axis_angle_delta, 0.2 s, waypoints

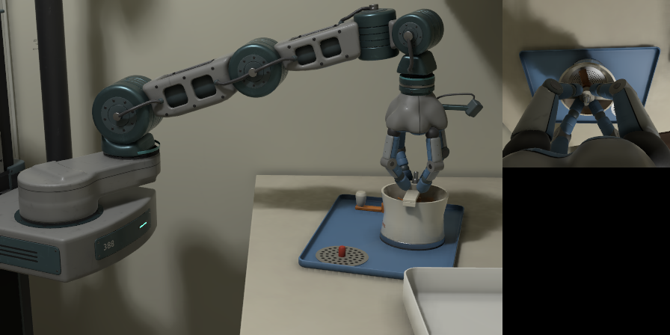R 641 254 115, 3 4 -100, -63 -78 -5, 22, tips 0 -22 157, 22 0 158, 0 19 156, -19 0 159. Camera 966 -1136 564, -40 87 -29, 91 42 0

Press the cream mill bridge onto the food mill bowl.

position: 0.0 0.1 -0.2; rotation: -0.47 -0.75 0.46 0.2; gripper: 0.7; thumb: 0.0 2.3 -1.3; index: -3.3 0.0 -2.0; middle: 0.0 -2.9 -1.8; ring: 3.7 0.0 -2.5
